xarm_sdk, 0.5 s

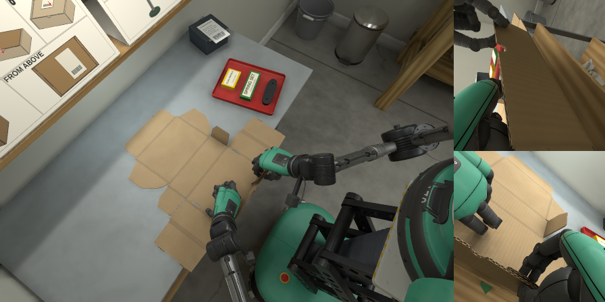R 389 4 64, 7 1 -100, 100 -4 7, 7, tips 15 36 123, 23 58 124, 6 59 123, -10 42 56, -22 42 51. L 467 135 19, 58 -8 -81, 4 100 -7, 70, tips 15 -4 124, 24 -89 126, 6 -89 126, -10 -41 66, -22 -39 59. Base. Camera 355 321 814, 20 -38 -90, -83 -55 5
right.set_servo_cartesian([389.1, 4.0, 63.8, 176.1, -0.6, 88.0])
right.set_gripper_position(64)
right.move_thumb(14.7, 36.4, 122.8)
right.move_index(22.9, 58.1, 124.0)
right.move_middle(6.3, 59.2, 123.3)
right.move_ring(-10.1, 41.8, 56.2)
right.move_little(-22.0, 41.9, 51.3)
left.set_servo_cartesian([467.3, 134.7, 19.0, -175.3, 35.3, -179.7])
left.set_gripper_position(621)
left.move_thumb(14.6, -4.1, 124.1)
left.move_index(24.1, -89.3, 125.6)
left.move_middle(6.3, -89.2, 125.7)
left.move_ring(-9.8, -40.6, 65.8)
left.move_little(-21.5, -39.4, 59.4)
base.move(0.0, 0.0, 0.0)

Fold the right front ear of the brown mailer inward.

right.set_servo_cartesian([390.3, 4.0, 69.4, 176.2, -0.5, 88.1])
right.set_gripper_position(72)
right.move_thumb(14.8, 35.7, 123.1)
right.move_index(22.8, 59.2, 124.3)
right.move_middle(6.3, 60.3, 123.4)
right.move_ring(-10.3, 41.8, 55.8)
right.move_little(-21.6, 41.5, 51.3)
left.set_servo_cartesian([466.3, 135.2, 9.4, -175.5, 34.3, -179.7])
left.set_gripper_position(603)
left.move_thumb(23.9, -6.4, 124.4)
left.move_index(26.0, -89.6, 125.3)
left.move_ring(-9.8, -40.6, 65.1)
left.move_little(-21.1, -39.4, 58.9)
base.move(-0.1, 0.0, 0.0)
